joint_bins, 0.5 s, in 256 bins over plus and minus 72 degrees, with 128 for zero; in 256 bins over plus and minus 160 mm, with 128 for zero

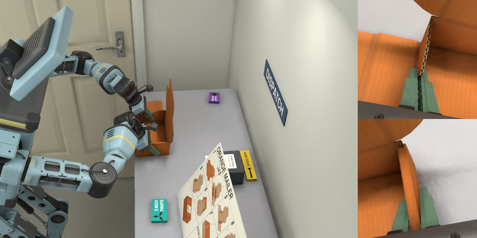R joints 89 3 -84 84 34 -86 80, 556 60 873, 55 1 -83, 1 -100 0, 9. L joints 71 52 -60 114 40 -77 55, 542 269 879, 52 1 -85, 0 -100 -1, 2. Torso joints 441. Base. Camera 540 -1266 2200, 6 75 -65, 100 -8 0

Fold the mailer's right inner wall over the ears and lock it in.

130 128 130 131 130 125 127 18 128 128 128 128 128 128 128 1 128 128 128 128
